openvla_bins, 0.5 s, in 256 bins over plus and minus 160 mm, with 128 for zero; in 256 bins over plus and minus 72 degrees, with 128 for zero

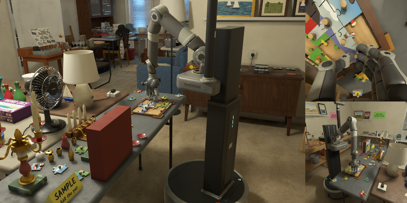R 8 -28 2085, 4 92 39, -49 -32 81, 7, tips 0 -17 176, 30 13 177, 0 14 179, -30 11 177. Base. Camera 722, -2 -94 -34

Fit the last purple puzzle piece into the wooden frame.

128 129 129 128 128 128 30 128 121 129 128 133 128 128 136 130 128 132 128 128 128 128
